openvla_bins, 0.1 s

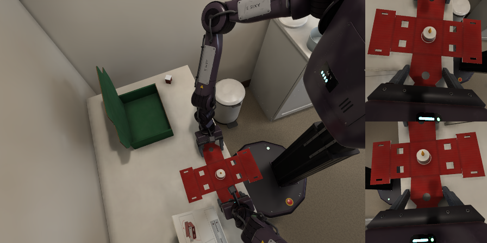R 136 136 998, 22 79 58, -95 31 -5, 86. L 200 321 900, -5 1 100, 95 -30 5, 86. Base. Camera 994, -9 -43 -90

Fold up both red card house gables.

128 128 128 128 128 128 229 128 128 128 128 128 128 227 128 128 128
